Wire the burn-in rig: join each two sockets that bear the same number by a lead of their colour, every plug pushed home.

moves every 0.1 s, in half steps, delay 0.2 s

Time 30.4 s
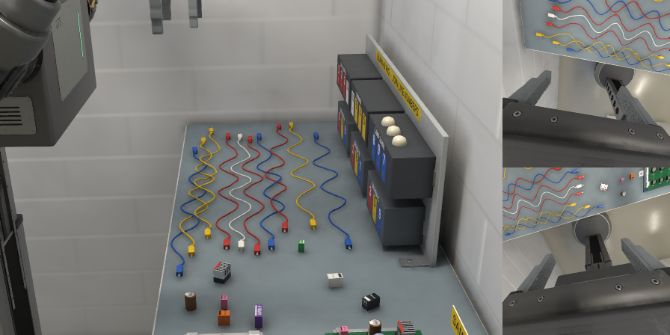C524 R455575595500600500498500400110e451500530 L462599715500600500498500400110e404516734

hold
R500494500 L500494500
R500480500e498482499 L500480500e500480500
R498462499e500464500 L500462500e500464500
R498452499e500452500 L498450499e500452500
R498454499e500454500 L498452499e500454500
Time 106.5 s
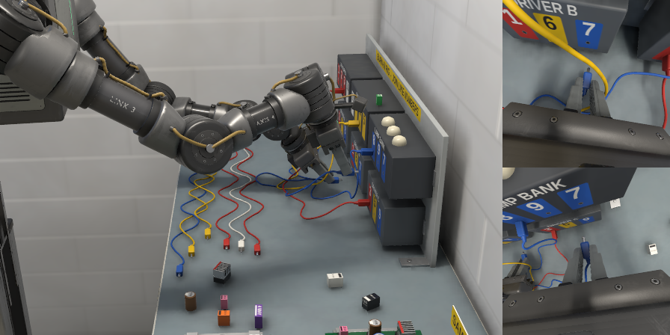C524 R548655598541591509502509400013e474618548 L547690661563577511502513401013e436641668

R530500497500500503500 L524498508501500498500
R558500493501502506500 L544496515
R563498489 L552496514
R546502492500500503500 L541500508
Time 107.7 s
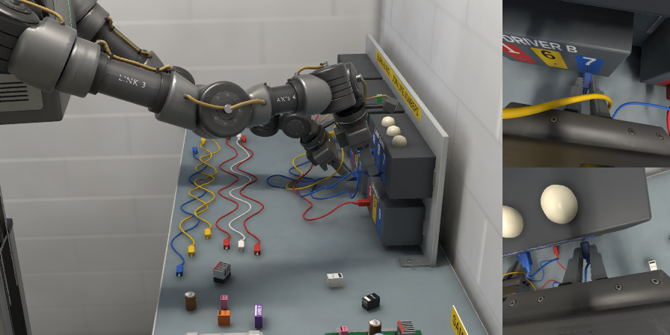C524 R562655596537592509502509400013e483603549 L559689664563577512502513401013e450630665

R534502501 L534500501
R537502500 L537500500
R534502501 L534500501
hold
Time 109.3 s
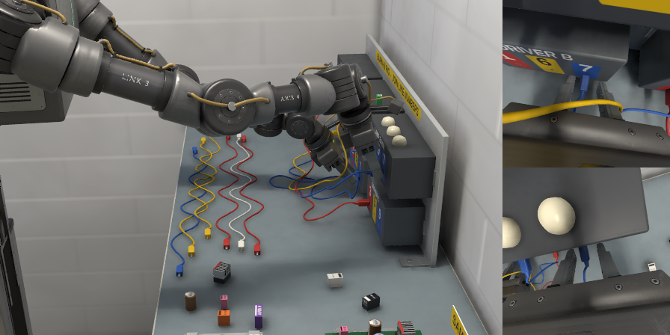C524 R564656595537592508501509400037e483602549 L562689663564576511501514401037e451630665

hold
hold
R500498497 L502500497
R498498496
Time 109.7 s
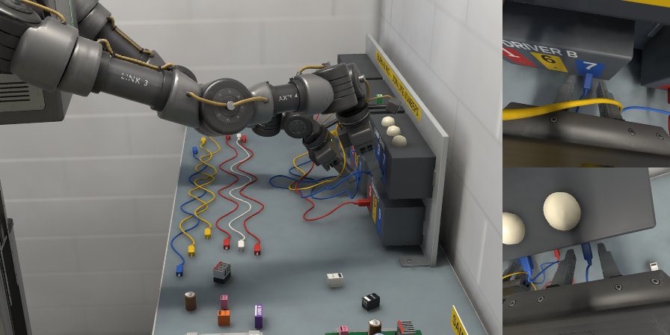C524 R564656597538592508501509400037e483602550 L561689664563576512502514401037e450630665

R498500496 L501500496500502500500
R500500497 L500500497
hold
hold
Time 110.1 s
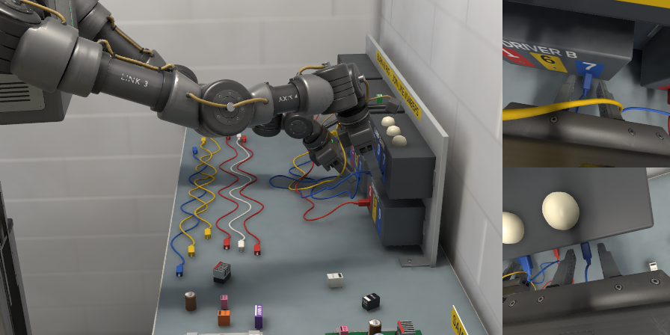C524 R563656596538592508501509400037e483602550 L561689664564576511501514401037e451630665

R490478500e502498494 L485482497
R478460499 L472464491
R460458500 L456458482499500502500
R442474504500500497500 L450462470500498503500
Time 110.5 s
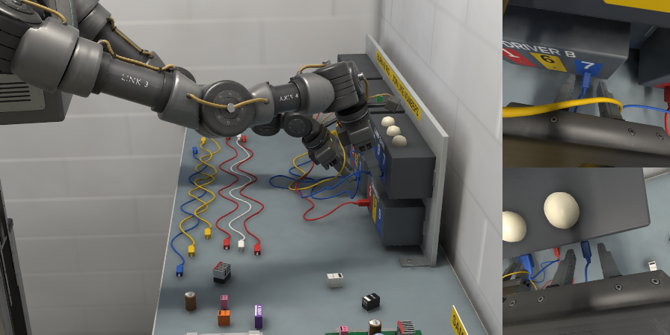C524 R562652596538592509501509400037e483602549 L559686663563576511501514401037e447633666

R423494510501500496500 L444472454499498504500
R417508511499500494500e435588531 L446480448499500504500
R442512507e447564528 L463490463
R476506502
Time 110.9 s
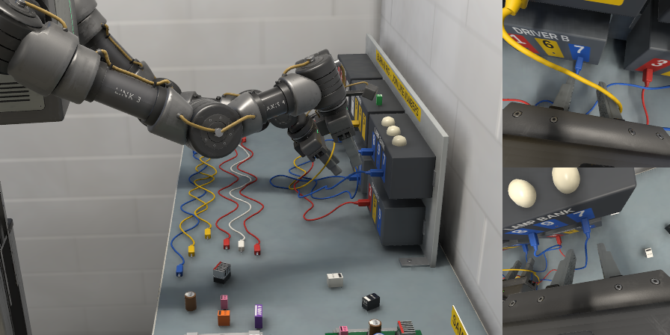C524 R548649598541591509502509400037e474616552 L548680655561578511502513401036e438640666

L500502497502500501500
hold
L501500498
hold
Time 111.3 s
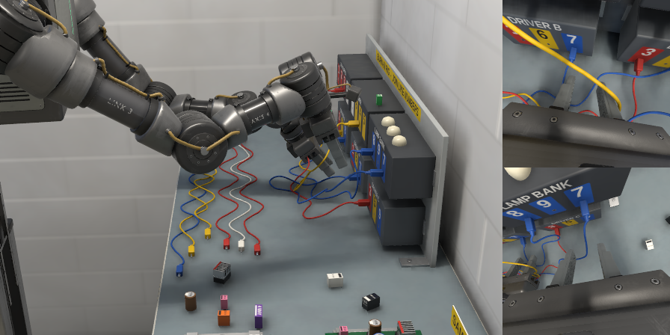C524 R545650598541591508502508400037e471619553 L546680653561579511501513401036e437640666

B497500500
B486500501
R498500499 B472500503
B462499509
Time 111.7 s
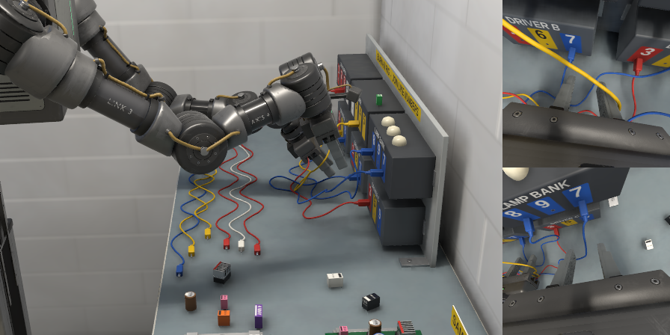C524 R544650597541591508501508400037e469619552 L546680652561579511500513401036e436640665

B464499512
B475499510
hold
hold
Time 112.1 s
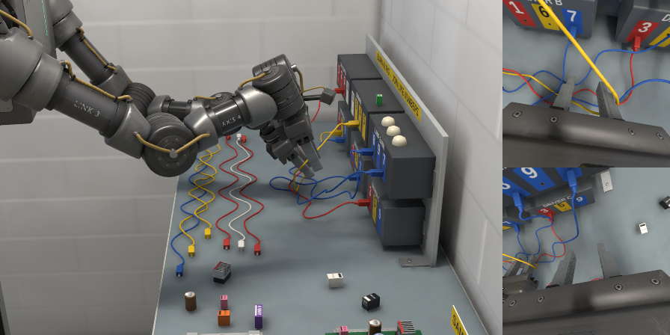C524 R528649596542591508502508400037e456619552 L529678652561578511502513401036e422640664

hold
hold
hold
hold
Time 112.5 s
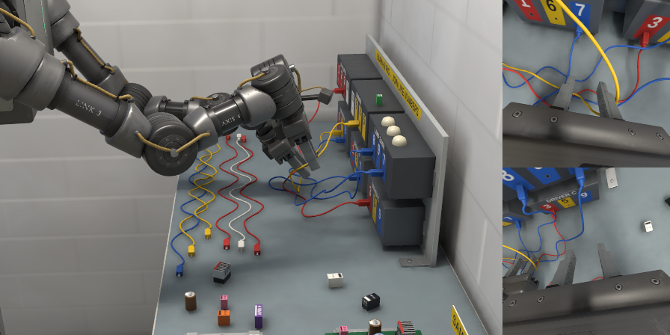C524 R531651598540591509502508400037e456619553 L532681654560579512502513401037e421640665

hold
hold
hold
hold
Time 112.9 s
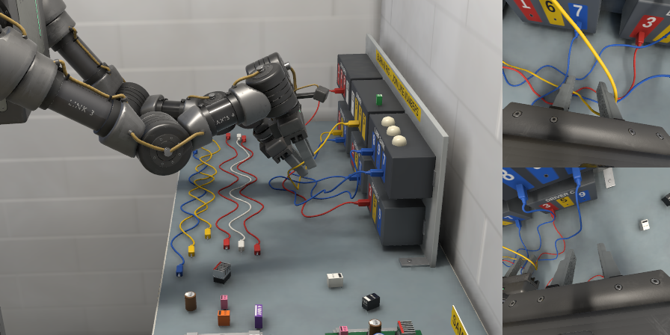C524 R529650598541591509502508400037e456619552 L530679653561578512502514401037e421640665

B500500500
hold
hold
hold
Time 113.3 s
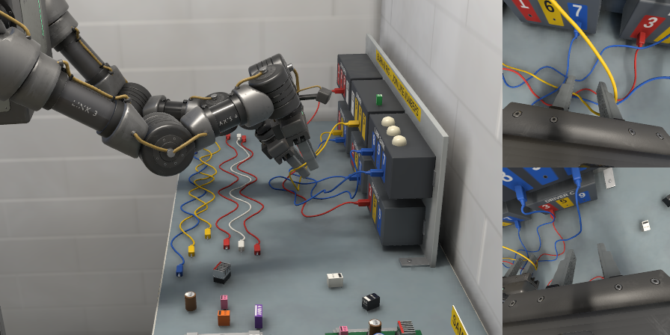C524 R529650597541591509502508400037e456619552 L530679653561578512502514401037e421640665

hold
hold
hold
R488508499500508497500 L484498528500488500500
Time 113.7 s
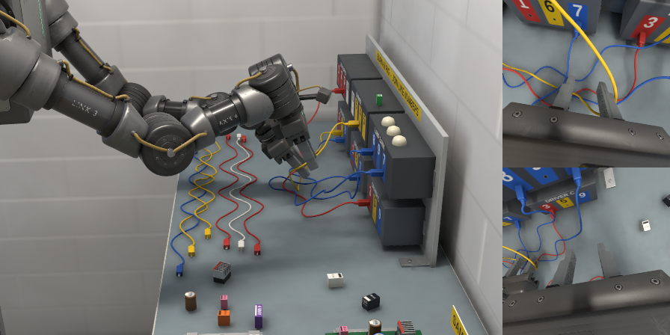C524 R530650598541591509502508400037e456619552 L530680653561579512502514401037e421640665

R480518497498516496500 L472498561497476500500
R472526497496524495500 L460498587496466502500
R470526500498526493500 L455498594496462502500
R467530498498528493500 L453496600497458500500
